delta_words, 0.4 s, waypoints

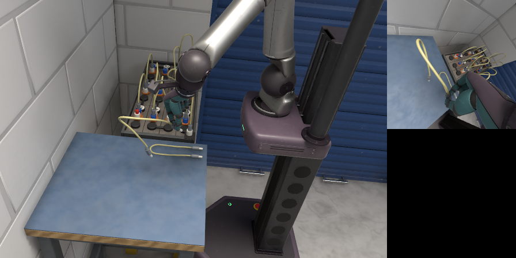R -2 579 763, 15 98 -15, -47 20 86, 1, tips 16 36 124, 16 60 125, 7 45 63, -10 43 56, -22 41 51. Base. Camera 792, 5 61 79, 100 -9 0

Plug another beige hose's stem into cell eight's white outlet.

R left 45 up 55 away 146 tipnear 9 ccw 8 tipleft 14 close 1t501517494i503482493m500500501r500500500l500500500 B500500500
